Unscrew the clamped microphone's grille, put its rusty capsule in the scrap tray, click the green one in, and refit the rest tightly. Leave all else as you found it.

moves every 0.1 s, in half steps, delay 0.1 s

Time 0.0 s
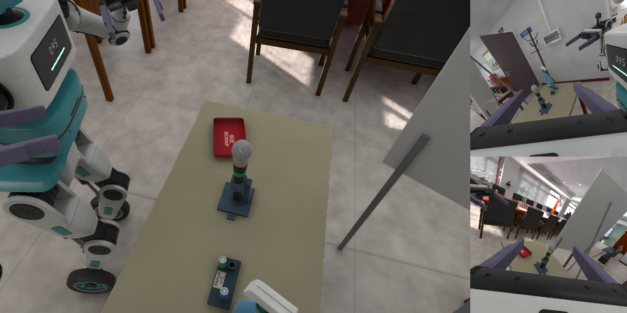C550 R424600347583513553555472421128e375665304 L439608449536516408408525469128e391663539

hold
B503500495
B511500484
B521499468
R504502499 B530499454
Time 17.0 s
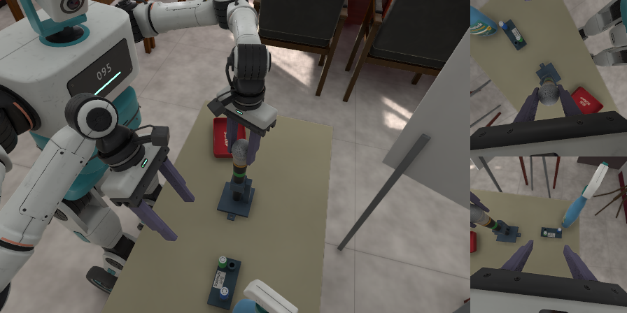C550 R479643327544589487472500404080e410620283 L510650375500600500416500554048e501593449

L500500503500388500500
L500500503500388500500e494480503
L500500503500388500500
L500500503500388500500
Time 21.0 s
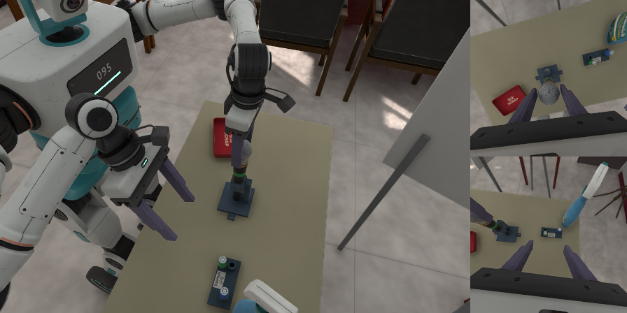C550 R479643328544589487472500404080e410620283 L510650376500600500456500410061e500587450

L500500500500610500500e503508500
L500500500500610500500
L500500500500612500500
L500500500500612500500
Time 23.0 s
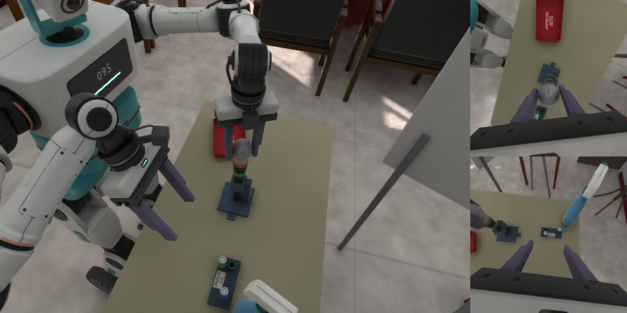C550 R479643328544589487472500404080e410620283 L510650376500600500597500523049e503599448

L500500500500496500490
L500500500500462500490
L500500500500418500490
L500500500500394500500
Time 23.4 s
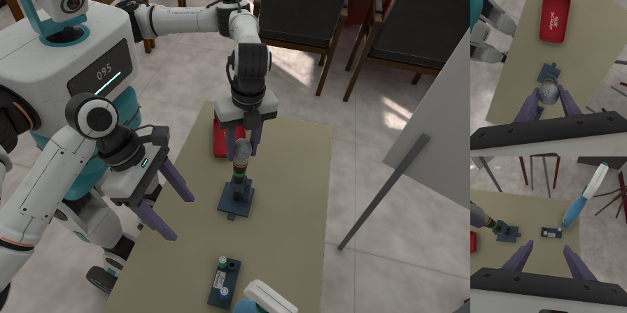C550 R479643328544589487472500404080e410620283 L510650376500600500591500541048e503599448

L500500500500388500500
L500500500500388500500e497484503
L501500501500388500500
L501500501500388500500
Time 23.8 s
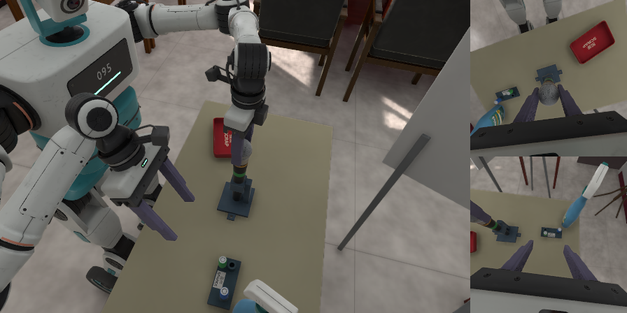C550 R479643328544589487472500404080e410620283 L510650375500600500530500595048e502597449

L501500501500388500500
L501500501500388500500
L501500501500388500500
L500500503500388500500
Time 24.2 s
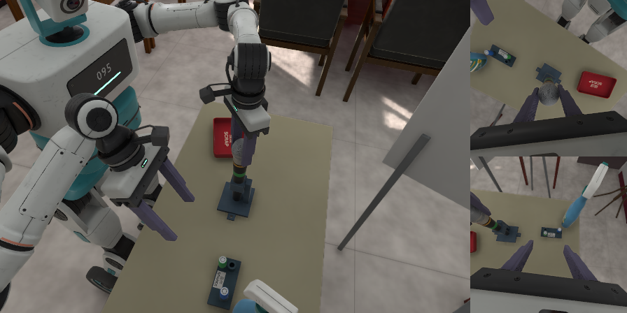C550 R479643327544589487472500404080e410620283 L510650375500600500449500586048e502594449

L500500503500388500500
L501500504500388500500
L501500504500388500500
L500500503500388500500e496484504
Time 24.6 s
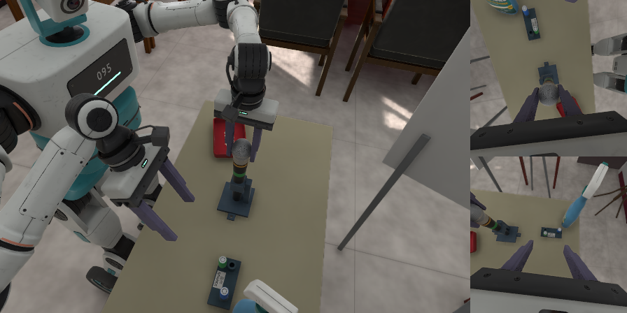C550 R479643327544589487472500404080e410620283 L510649375500600500402500519048e501592449

L498500504500388500500
L498500504500388500500
L498500504501388501500
L498500504501388501500
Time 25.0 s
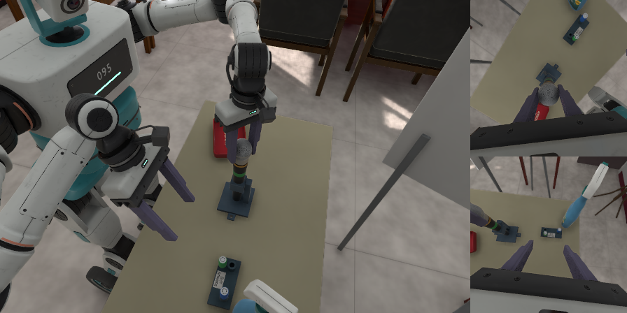C550 R479643327544589487472500404080e410620283 L510649375500600499421500439048e500589450

L498500504501388501500e493480501
L497500503501388501500
L497500503500388500500
L497500503500388500500
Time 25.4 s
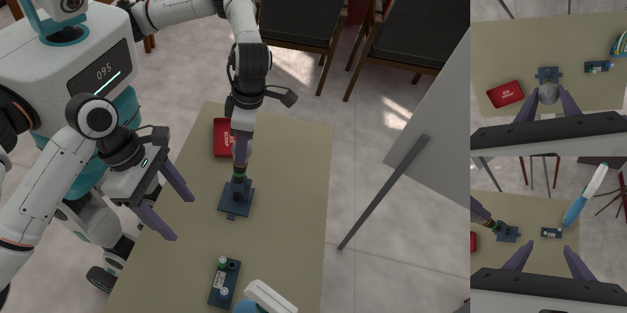C550 R479643327544589487472500404080e410620283 L510649375500600500494500400048e499586450

L497500503500388500500
L497500503500388500500
L499500501500388500500
L499498501500390500500
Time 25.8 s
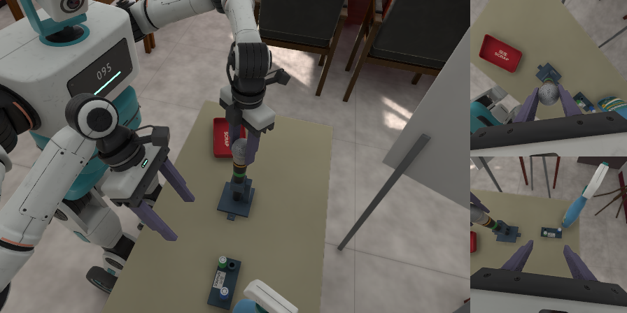C550 R479643327544589487472500404080e410620283 L510649375500600500571500429048e497582450

L499496501500392500500e485474498
L499494501500426500500
L499494501500470500500
hold
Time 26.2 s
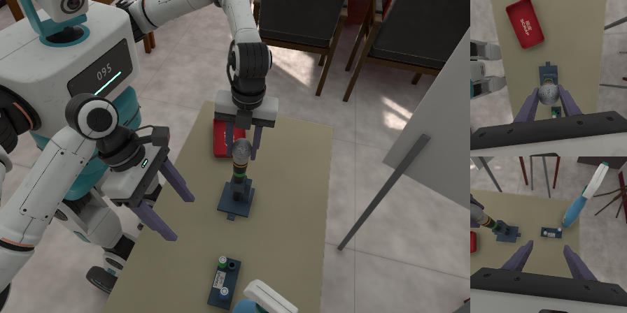C550 R479643327544589487472500404080e410620283 L510649376500600500599500486048e495578449

hold
L499500501
hold
hold
hold
L500500500
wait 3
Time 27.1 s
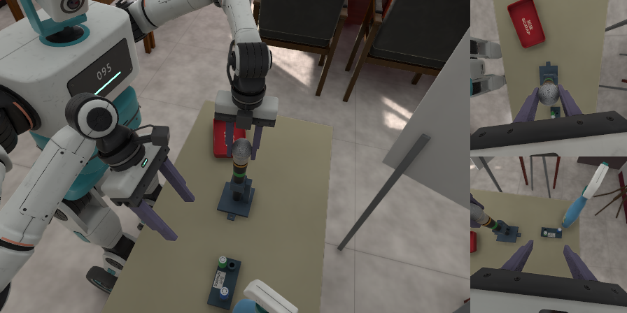C550 R479643328544589487472500404080e410620283 L510649376500600500599500486048e495578449

L500500500500500500512
hold
hold
hold
L500500500500506500500
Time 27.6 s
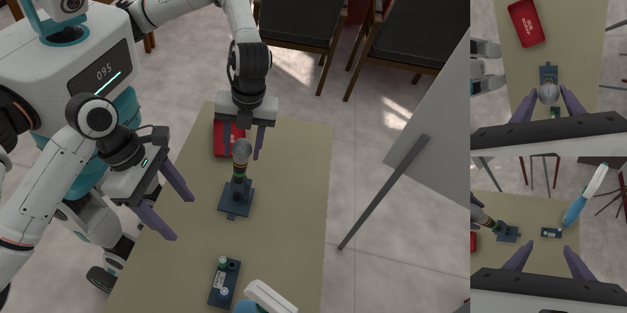C550 R479643328544589487472500404080e410620283 L510649376500600500599500486060e495578449

L500500500500542500500
L500502500500586500500
L500502500500608500500
L499500501500612500500
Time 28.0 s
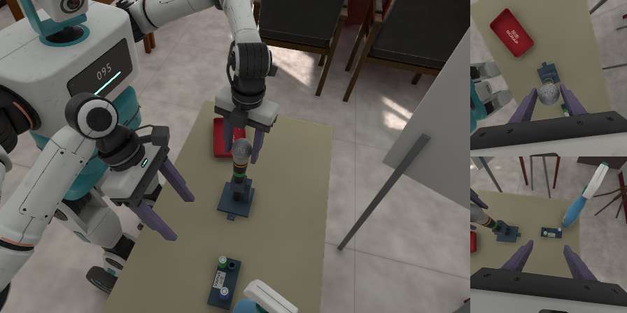C550 R479643328544589487472500404080e410620283 L510649376500600500584500446060e496580449

L500500500500612500500
L500500500500612500500
L500500500500612500500
L500500500500612500500
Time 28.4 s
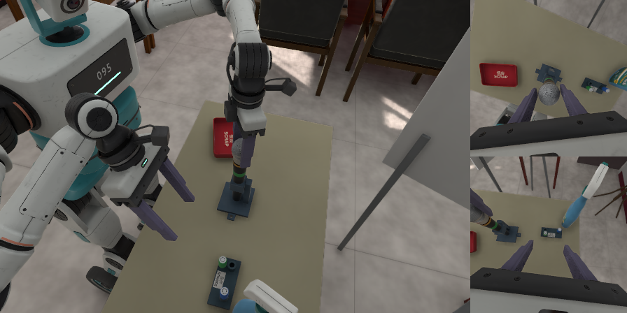C550 R479643328544589487472500404080e410620283 L510649376500600500515500401060e498584450

L500500500500614500500
L500500500500612500500
L500500500500612500500
L500500500500612500500e503508500
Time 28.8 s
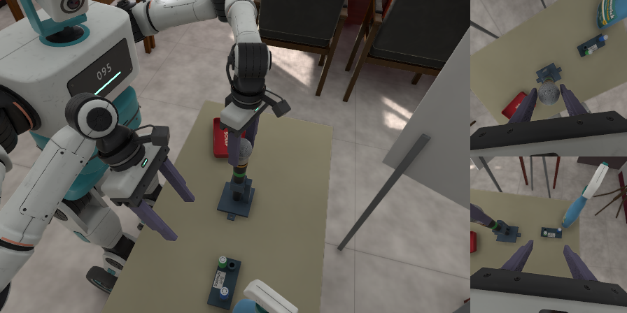C550 R479643328544589487472500404080e410620283 L510649376500600500436500423060e500588450

L500500500500612500500
L500500500500612500500
L500500500500612500500
L500500500500612500500
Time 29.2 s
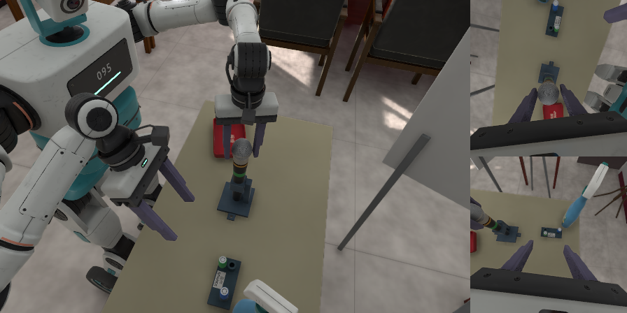C550 R479643328544589487472500404080e410620283 L510649376500600500400500498060e501591450

L500500500500614500500
L500500500500614500500
L500502500500612500500
L500500500500612500500
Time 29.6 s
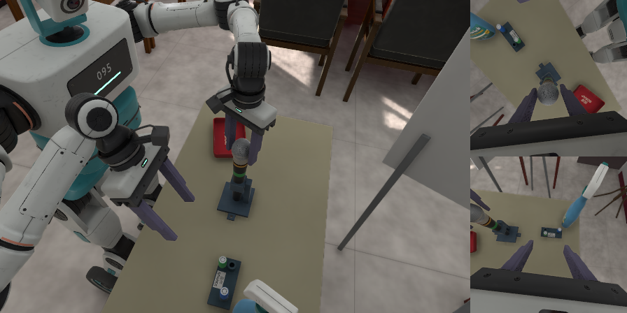C550 R479643328544589487472500404080e410620283 L510649376500600500433500574060e502594449

L500500500501612501500
L500500500500606500460
L500500500500570500460
L500500500501526499460
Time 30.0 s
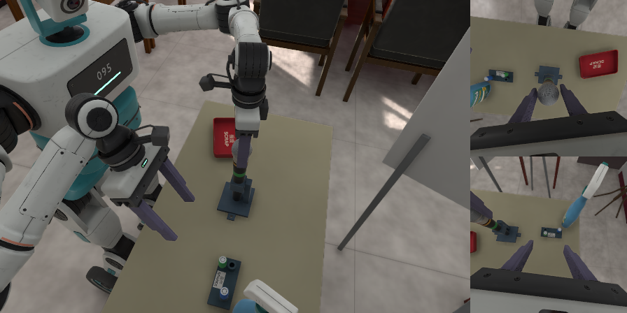C550 R479643327544589487472500404080e410620283 L510649376500600500505500600059e502597449

L499500501501504499460
L500500503500494500490
L500500503501458501490e497488500
L500500503501414501490
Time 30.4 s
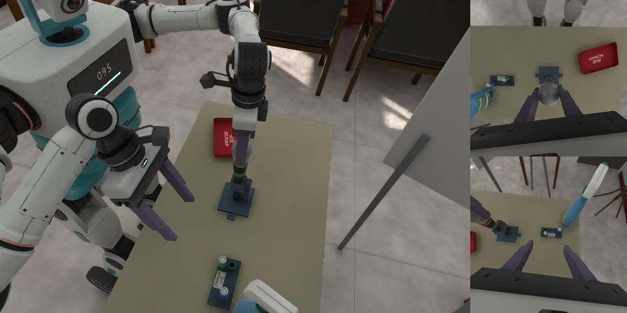C550 R479643327544589487472500404080e410620283 L510649375500600500505500600048e502597449

L500500503500390500500
L500500503500384500500
L500500503500384500500
L500500503501386501500
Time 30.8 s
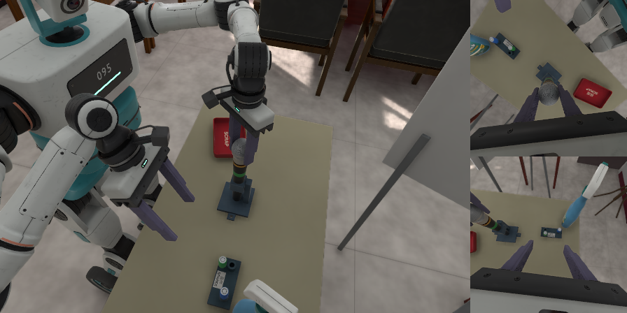C550 R479643327544589487472500404080e410620283 L510649375500600500432500574047e502594449

L500500503501386501500
L500500503500386500500
L500500503500384500500
L500500503501386501500e494480500
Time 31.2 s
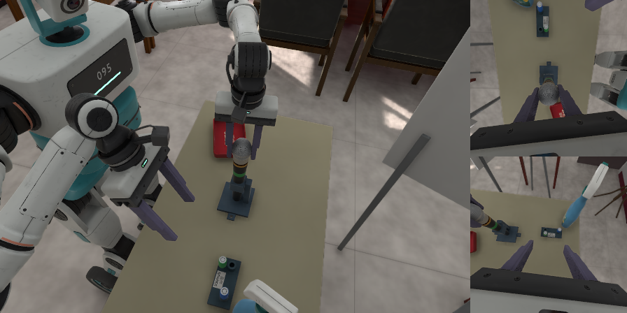C550 R479643328544589487472500404080e410620283 L510649375500600499400500498047e501592450

L499500501501386501500
L499500501501386499500
L499500501501386499500
L499500501500386500500
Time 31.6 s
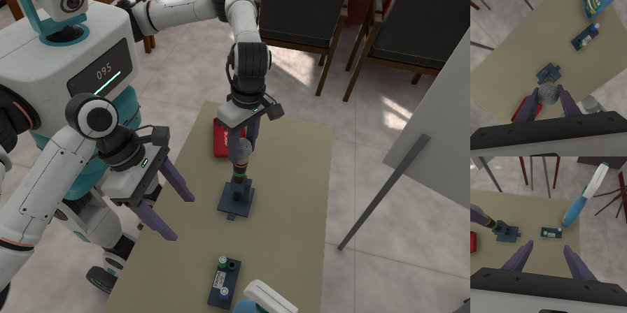C550 R479643328544589487472500404080e410620283 L510649375501600500436500423047e500588450

L499500501500388500500
L499500501500388500500
L499500501501388501500
L499500501500388503500
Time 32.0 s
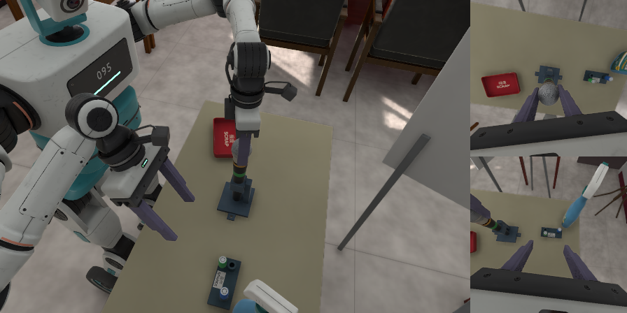C550 R479643327544589487472500404080e410620283 L510649375501600500516500401047e499585450

L499500501500388500500e489478500
L499500501500388500500
L499498501500388500500
L499494501500392500500
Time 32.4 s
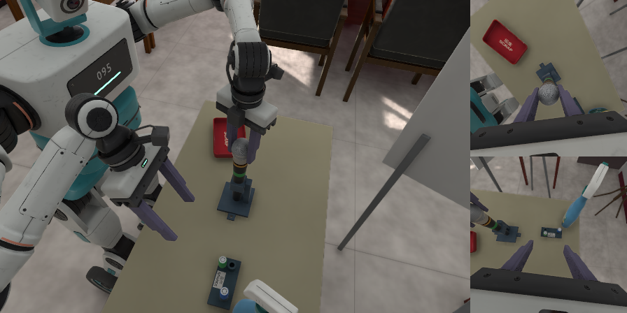C550 R479643327544589487472500404080e410620283 L510649375500600500585500447047e497581450

L500494500501430501500
L500496500501474501500
hold
hold
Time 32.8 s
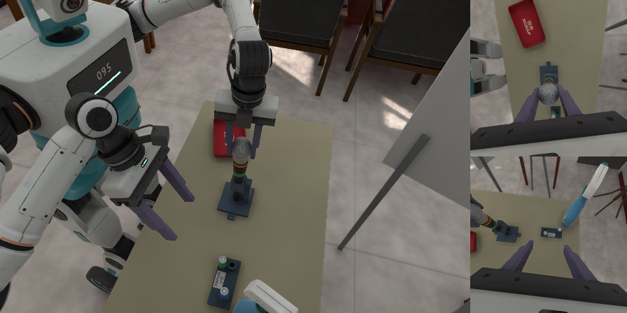C550 R479643328544589487472500404080e410620283 L510648376500600500599500486047e495578449

L500484500
R501498501 L500464500
R504486507500498500500e510482505 L500446500
R511474517500496500490e515462505 L501438501
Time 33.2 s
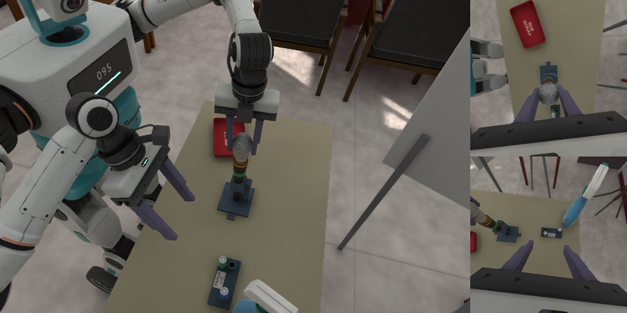C550 R479642328544589487472500404080e411620283 L510643376500600500599500486047e494577449

R527464541500490500500e529442514 L514444506499502496500
R543460561500484500482e542430521 L533458515497504491500
R554466576501480499500e547432530 L563478532494506484500
R558474583500478497488e558454539 L588496544489508480500
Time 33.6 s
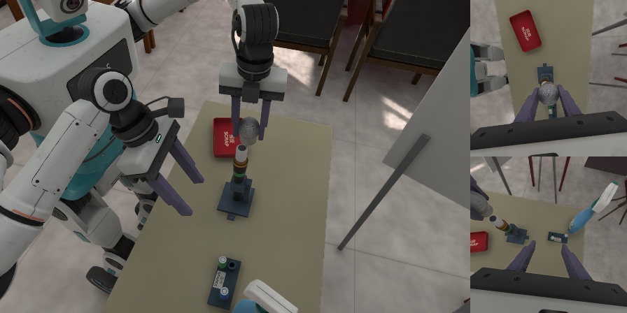C550 R487634340545589492483500401062e420605288 L517632379506600498598493483047e493572453

R559482587500476497500e563472545 L597510549490510477500
R560488589502476496497e563486548 L600518549491510476500
R561494586502478496500 L599526547491510473500
R559500584500478494500 L596530547491510473500
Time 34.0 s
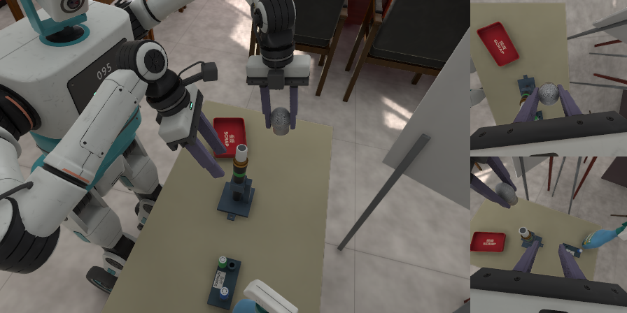C550 R499631357547588499498500400053e430601296 L536635388521597490595477478047e495574464

R556510581500478494500 L593534547492510474500
R550518574500480494500 L592536546494508476500
R534524551500486497500 L586544543494508479500
R517526525500492497500 L575548537495508480500e506528541
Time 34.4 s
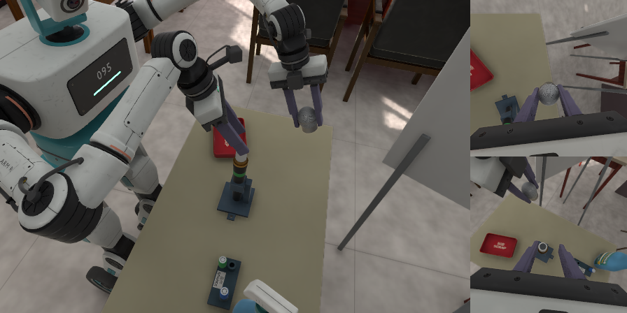C550 R510634374549587506513500401053e442601307 L557643399538591483587458473047e498580477

R507518510 L550544524496504484500
L525532512497502491500
L510518505
hold
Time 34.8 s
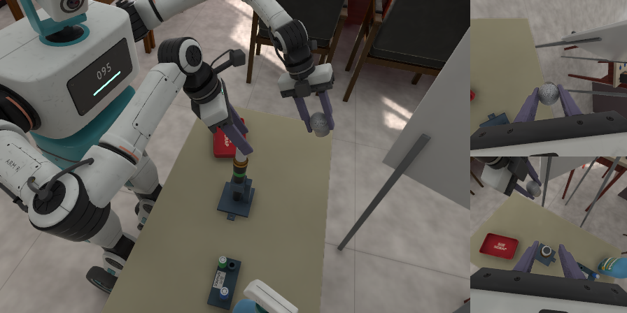C550 R512637376550586507516500401053e444603308 L566651403546587479582450471047e499585483

L500500500
hold
R500502500
R500512500
R500524503501500501491
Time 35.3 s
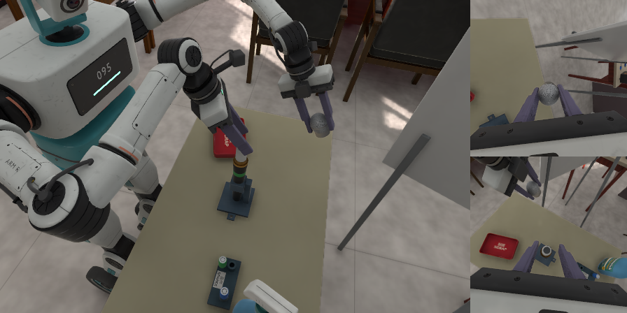C550 R512637376550586508516500401053e444603308 L566652403546587479582450471047e499586483

R498536504
R499542501500498500484
R500538500
R500528500
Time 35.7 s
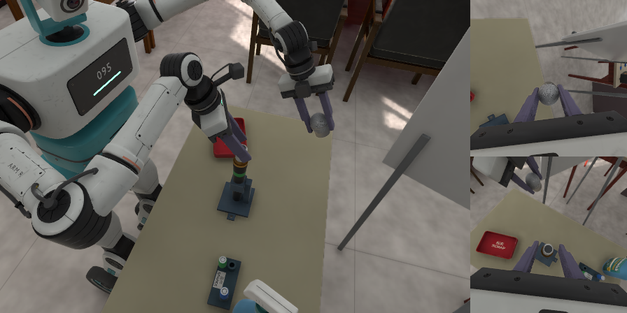C550 R511645376549587508516500401047e443607307 L566652403545587479582450471047e499586483

R499516501
hold
hold
R500500500500500500483
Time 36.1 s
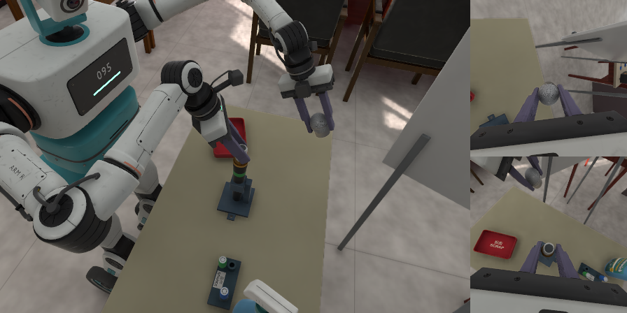C550 R511648377549587508516500401037e443609307 L566652403545587479582450471047e499586483

hold
hold
hold
hold
R500500500500500500504
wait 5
R500484500
R500466500
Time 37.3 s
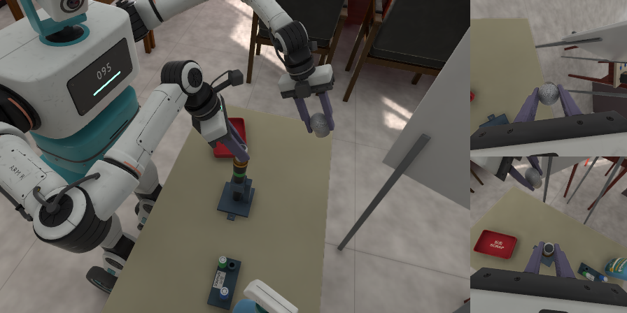C550 R511648377549587508516500401027e443609307 L566652403545587479582450471047e499586483

R500448500
R499440499
R487444495499502499500
R476466489
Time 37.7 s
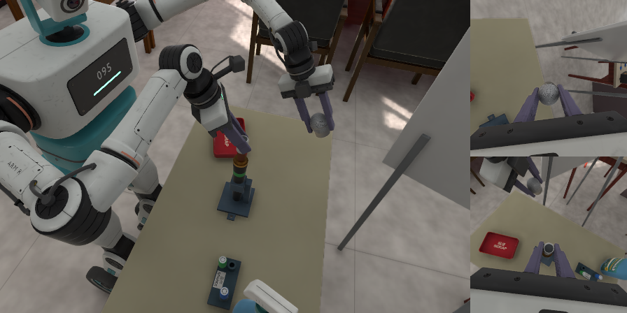C550 R511638376549587509516500401027e444604308 L566652403545587479582450471047e499586483

R461506482500504500500
R448542477
R444568475501504501500
R446580477501504501500
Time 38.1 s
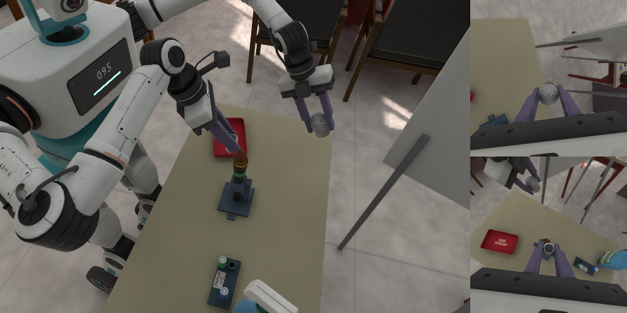C550 R503638373550586507514500401027e440604303 L566652403545587479582450471047e499586483

R450586481499504501500
R455590481499504501500
R460592483
R464594485501502501500
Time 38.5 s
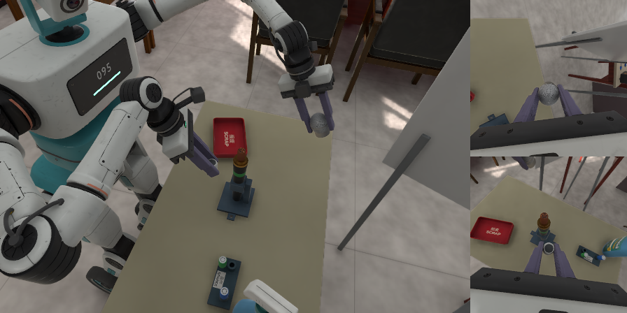C550 R492656368550586505511500401027e433615296 L566652403545587479582450471047e499586483

R469596488500502500500e470548482
R474598489e472546488
R481596491e475548493
R486594494500502500500
